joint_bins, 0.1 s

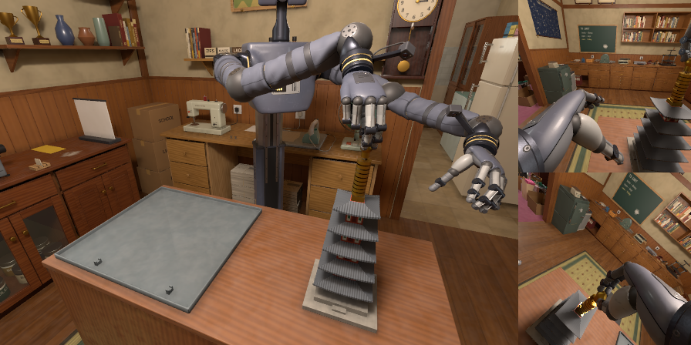R joints 83 5 -60 57 27 -89 63, 741 -59 418, 14 0 -99, 92 -37 13, 12, tips 14 33 123, 24 58 125, 5 61 125, -10 43 56, -22 42 51. L joints 71 13 -30 17 97 -55 -34, 785 145 295, 3 -70 -71, -93 24 -28, 96, tips 15 12 123, 21 -106 124, 4 -106 125, -13 -107 122, -28 -104 102. Torso joints 805. Base. Camera 1151 -387 580, -88 23 -42, 26 97 -1

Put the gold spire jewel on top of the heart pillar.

128 127 128 126 128 130 128 0 128 130 126 127 127 127 128 126 127 128 128 128 128 128 128 128 128 128 128 128 128 128 255 128 128 128 128 128 128 128 128 128 128 128 128 128 128 128 128 128 128 128
